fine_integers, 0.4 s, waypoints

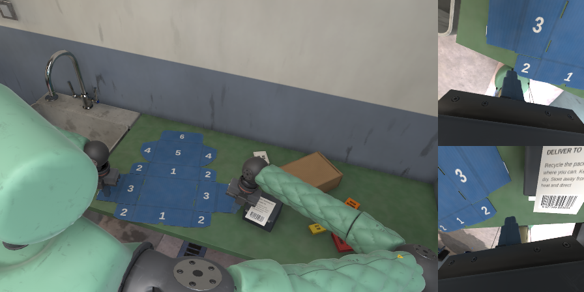R 595 -225 106, -13 23 -96, -6 -97 -23, 0. L 529 246 100, 0 0 -100, 18 -98 0, 0. Base. Camera -113 -320 1111, 70 16 -70, 27 -96 4
59482,-22505,10569,-29014,633,1967,0,52850,24557,10037,-31275,-2769,4,0,0,0,0

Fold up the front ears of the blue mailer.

59701,-16505,10255,-30310,-1524,967,2,52841,24530,10042,-31278,-2767,-3,0,6,4,-2
